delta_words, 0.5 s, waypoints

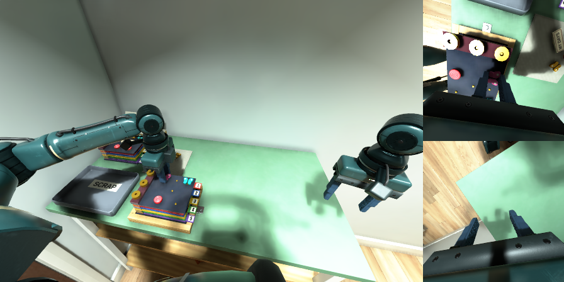R 345 371 233, 0 100 1, -90 0 44, 68. L -154 411 348, 0 100 -1, 19 1 98, 23. Base. Camera 1310, 0 61 79, 100 0 0

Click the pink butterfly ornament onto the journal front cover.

L down 8 tipaway 0 close 12 B500500500
